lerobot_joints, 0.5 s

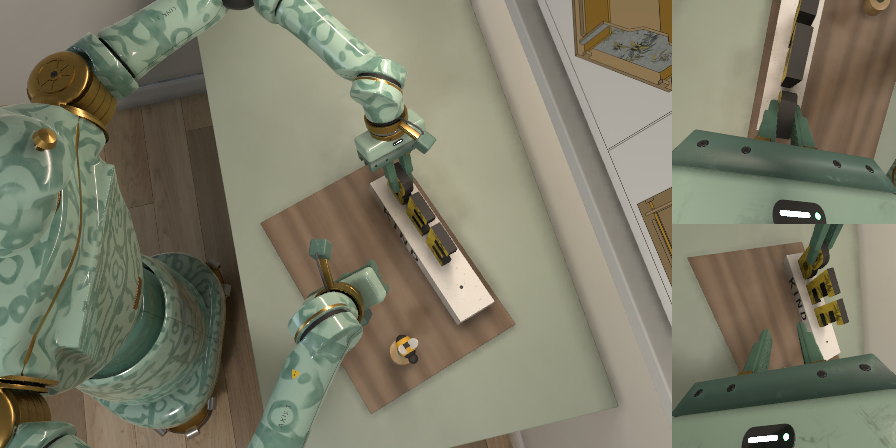R joints 108 28 -83 98 -106 72 -70, 568 12 167, 19 56 -81, 82 37 44, 36. L joints 111 47 -98 90 -99 72 144, 633 204 97, 24 -37 -90, -83 -56 0, 17. Torso joints 186. Base. Camera 568 -231 1090, -4 33 -94, 100 6 -2
{"right_j1.pos": 107.8, "right_j2.pos": 28.2, "right_j3.pos": -83.0, "right_j4.pos": 98.3, "right_j5.pos": -106.3, "right_j6.pos": 72.1, "right_j7.pos": -70.2, "right_grip.pos": 33, "left_j1.pos": 111.4, "left_j2.pos": 47.3, "left_j3.pos": -97.9, "left_j4.pos": 89.8, "left_j5.pos": -99.0, "left_j6.pos": 71.9, "left_j7.pos": 143.9, "left_grip.pos": 16, "t1.pos": 186.4, "forward.pos": 0.0, "left.pos": 0.0, "turn_left.pos": 0.0}

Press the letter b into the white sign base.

{"right_j1.pos": 107.8, "right_j2.pos": 28.2, "right_j3.pos": -83.0, "right_j4.pos": 98.4, "right_j5.pos": -106.3, "right_j6.pos": 72.1, "right_j7.pos": -70.1, "right_grip.pos": 33, "left_j1.pos": 111.7, "left_j2.pos": 47.3, "left_j3.pos": -97.9, "left_j4.pos": 89.7, "left_j5.pos": -98.9, "left_j6.pos": 72.4, "left_j7.pos": 144.2, "left_grip.pos": 31, "t1.pos": 186.9, "forward.pos": 0.0, "left.pos": 0.1, "turn_left.pos": 0.0}
